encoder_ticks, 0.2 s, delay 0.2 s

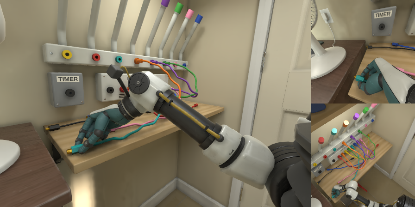R joints 17 -3 109 17 -71 37, 563 -125 794, 21 65 -73, 94 -34 -3, 5, tips 15 32 124, 15 61 126, 7 44 66, -10 41 58, -21 40 52. Torso joints 255. Base. Camera 258 113 979, 40 -90 -20, -91 -41 3
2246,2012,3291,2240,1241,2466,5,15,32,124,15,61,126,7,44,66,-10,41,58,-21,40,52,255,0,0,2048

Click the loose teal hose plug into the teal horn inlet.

2234,2005,3305,2234,1233,2464,0,16,46,120,18,48,122,7,45,63,-11,42,56,-21,41,51,255,0,0,2048
